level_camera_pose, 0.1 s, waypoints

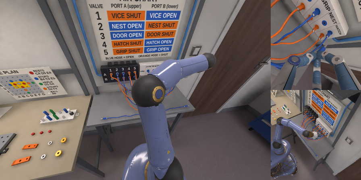R 298 338 562, -2 68 73, 85 -37 37, 2, tips 0 -7 146, 8 5 147, -7 7 148. Base. Head -10 41. Camera 617, 0 66 75, 100 0 0
R574584391498568573585463537002t500500500i500500500m500500500 B500500500 E500500

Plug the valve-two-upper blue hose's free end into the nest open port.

R565587402493567574583463542001t500511494i498498499m516487489 E499500
